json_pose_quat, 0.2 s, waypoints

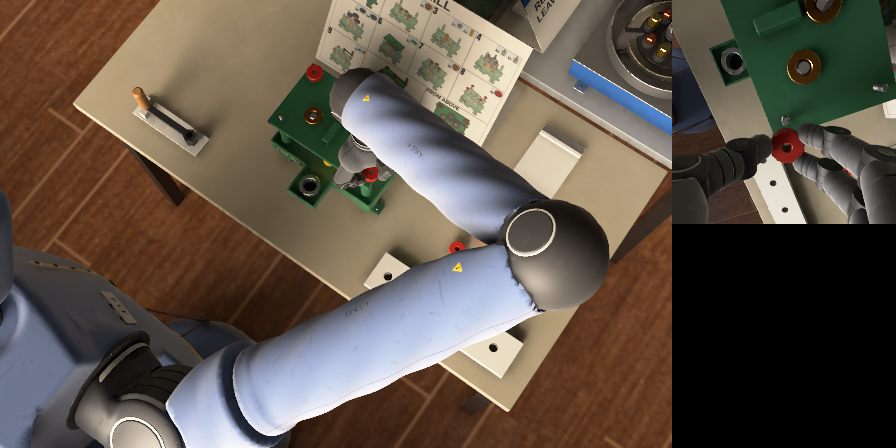R 616 -182 1006, -1 1 -100, 92 -39 -1, 20, tips 0 -22 176, 15 22 178, -15 20 177. Base. Camera 196 -504 2509, 19 20 -96, 59 -81 -5
{"arm": {"position": [0.616, -0.182, 1.006], "rotation": [0.004, -0.835, -0.550, 0.000], "gripper": 0.020, "thumb": [0.000, -0.022, 0.176], "index": [0.015, 0.022, 0.178], "middle": [-0.015, 0.020, 0.177]}, "base": [0.000, 0.000, 0.000]}

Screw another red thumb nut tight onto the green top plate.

{"arm": {"position": [0.618, -0.173, 1.002], "gripper": 0.005, "thumb": [0.000, -0.012, 0.172], "index": [0.015, 0.012, 0.174], "middle": [-0.015, 0.013, 0.175]}, "base": [0.000, 0.001, 0.000]}
